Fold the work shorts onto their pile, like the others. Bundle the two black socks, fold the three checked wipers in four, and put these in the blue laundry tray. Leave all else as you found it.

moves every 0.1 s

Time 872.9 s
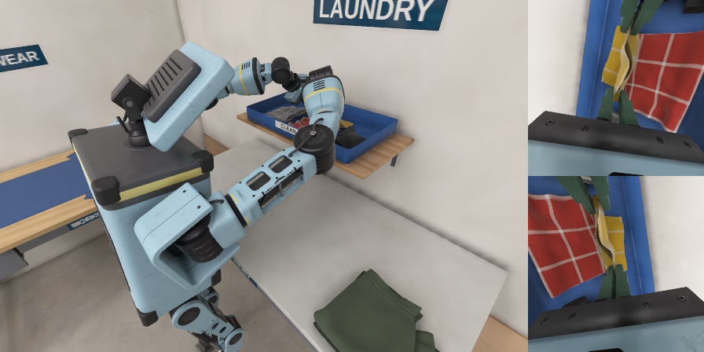C536 R569602492536574557557434550003e533580389 L550601513561574529444566451011e442578496

R494511494495500506500 L494511494495500506500
R494511495494500506500 L494511494495500506500
R494511495494500505500 L494511495495500506500
R493511495495500505500 L494511495495500505500
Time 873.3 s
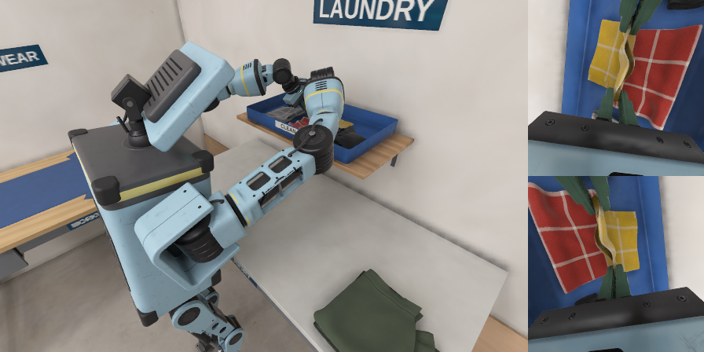C536 R566608490529582550563445555003e532581390 L547606511553582522437556446011e443580495

R494511495495500506500 L494511494495500505500
R494511495495500506500 L494512495495500506500
R495511495495500505500 L494511495495500506500
R495512495495500505500 L495511495495500505500
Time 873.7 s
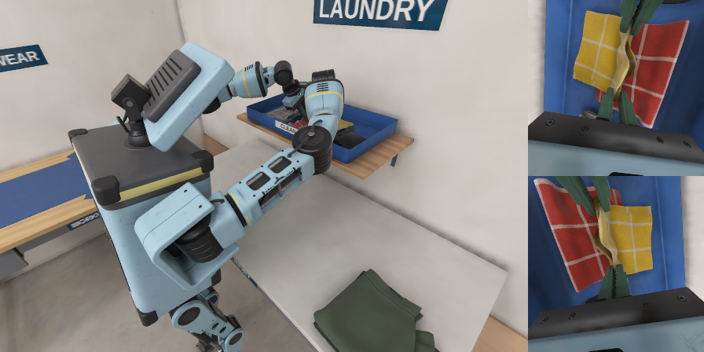C536 R563612488522587544567454558003e532583391 L544611508546587516433546442011e444581495

R495511495495500505500 L495510496495500505500
R497507497497500503500 L497507498
R499502499
hold
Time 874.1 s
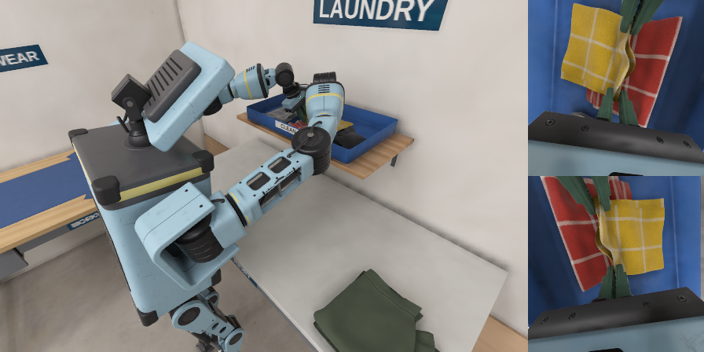C536 R562616486518590540569460560003e531584392 L543614507542590512431540440011e445583494

hold
R499501499499500501510 L498502499499500501510
R497503498498500502520 L497503498499500501512
R496503497499500502500 L497502498499500501500
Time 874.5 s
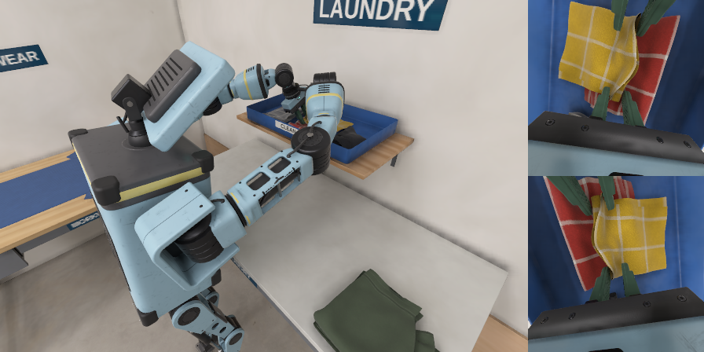C536 R561616486516591539570462561023e531584393 L542615507541590511431539440023e445583495

R496501497499500502507 L496501498499500501505e498496501
R497500496 L496500496e496495502
R495499496 L495498496e495497504
R495499495 L494499495e495499506
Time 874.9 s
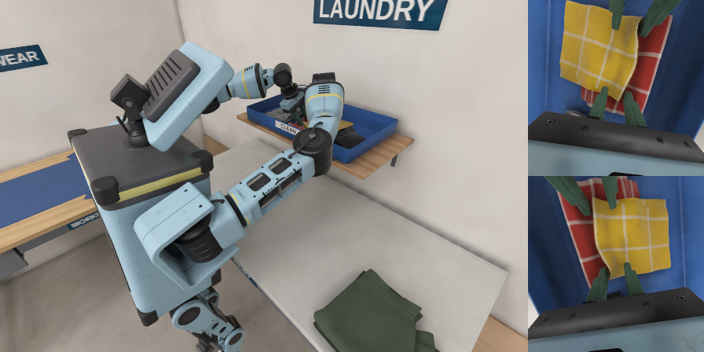C536 R559616484515591538570463561028e532584391 L540615505541591510430538439028e443582496

R495497494 L494497495e494498506
R494496494 L494496495e495497505
R494494495 L494495495e495496504
R495492496 L495492495
